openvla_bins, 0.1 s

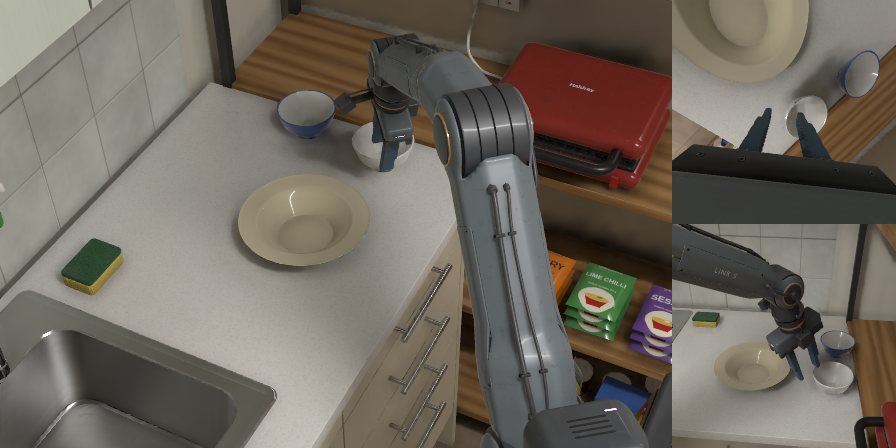R 83 -130 1984, -4 46 89, -22 -87 44, 46. Camera 1389, -4 -72 -69

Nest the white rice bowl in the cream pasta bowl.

130 128 134 128 129 128 92
